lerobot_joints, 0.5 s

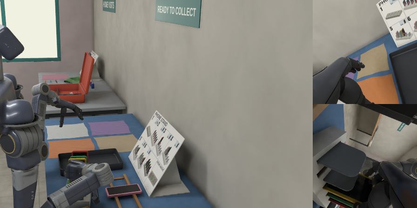R joints 54 5 -63 104 82 -100 -154, 319 38 123, 34 88 -33, -93 36 1, 45, tips 15 7 124, 16 88 125, 6 45 62, -10 43 56, -22 42 51. L joints 38 30 18 116 24 -108 -31, 399 450 202, 17 3 -98, -97 -17 -17, 96, tips 15 12 123, 21 -106 124, 4 -106 125, -13 -107 122, -28 -104 102. Torso joints 583. Base. Camera -23 -1289 820, 45 85 -28, 89 -46 4
{"right_j1.pos": 53.6, "right_j2.pos": 5.3, "right_j3.pos": -63.1, "right_j4.pos": 103.6, "right_j5.pos": 82.1, "right_j6.pos": -100.1, "right_j7.pos": -154.1, "right_grip.pos": 47, "right_thumb_x.pos": 14.7, "right_thumb_y.pos": 6.9, "right_thumb_z.pos": 124.3, "right_index_x.pos": 16.0, "right_index_y.pos": 88.0, "right_index_z.pos": 125.5, "right_middle_x.pos": 6.4, "right_middle_y.pos": 45.1, "right_middle_z.pos": 62.4, "right_ring_x.pos": -10.1, "right_ring_y.pos": 43.3, "right_ring_z.pos": 55.7, "right_little_x.pos": -21.9, "right_little_y.pos": 41.7, "right_little_z.pos": 50.6, "left_j1.pos": 38.2, "left_j2.pos": 30.0, "left_j3.pos": 17.8, "left_j4.pos": 115.7, "left_j5.pos": 24.4, "left_j6.pos": -107.7, "left_j7.pos": -31.2, "left_grip.pos": 100, "left_thumb_x.pos": 15.1, "left_thumb_y.pos": 12.0, "left_thumb_z.pos": 123.1, "left_index_x.pos": 21.1, "left_index_y.pos": -105.7, "left_index_z.pos": 124.2, "left_middle_x.pos": 4.0, "left_middle_y.pos": -106.2, "left_middle_z.pos": 125.3, "left_ring_x.pos": -12.5, "left_ring_y.pos": -106.9, "left_ring_z.pos": 121.5, "left_little_x.pos": -28.1, "left_little_y.pos": -104.4, "left_little_z.pos": 102.2, "t1.pos": 582.7, "forward.pos": 0.0, "left.pos": 0.0, "turn_left.pos": 0.0}

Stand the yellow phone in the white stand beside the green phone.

{"right_j1.pos": 53.5, "right_j2.pos": 5.2, "right_j3.pos": -63.1, "right_j4.pos": 103.2, "right_j5.pos": 82.0, "right_j6.pos": -100.1, "right_j7.pos": -153.9, "right_grip.pos": 31, "right_thumb_x.pos": 17.7, "right_thumb_y.pos": 44.9, "right_thumb_z.pos": 117.3, "right_index_x.pos": 18.9, "right_index_y.pos": 50.1, "right_index_z.pos": 118.3, "right_middle_x.pos": 6.4, "right_middle_y.pos": 45.1, "right_middle_z.pos": 62.3, "right_ring_x.pos": -10.2, "right_ring_y.pos": 43.6, "right_ring_z.pos": 55.5, "right_little_x.pos": -21.5, "right_little_y.pos": 41.7, "right_little_z.pos": 50.6, "left_j1.pos": 38.2, "left_j2.pos": 30.0, "left_j3.pos": 17.8, "left_j4.pos": 115.7, "left_j5.pos": 24.4, "left_j6.pos": -107.7, "left_j7.pos": -31.2, "left_grip.pos": 100, "left_thumb_x.pos": 15.1, "left_thumb_y.pos": 12.0, "left_thumb_z.pos": 123.1, "left_index_x.pos": 21.1, "left_index_y.pos": -105.7, "left_index_z.pos": 124.2, "left_middle_x.pos": 4.0, "left_middle_y.pos": -106.2, "left_middle_z.pos": 125.3, "left_ring_x.pos": -12.5, "left_ring_y.pos": -106.9, "left_ring_z.pos": 121.5, "left_little_x.pos": -28.1, "left_little_y.pos": -104.4, "left_little_z.pos": 102.2, "t1.pos": 582.8, "forward.pos": -0.1, "left.pos": 0.2, "turn_left.pos": 0.0}
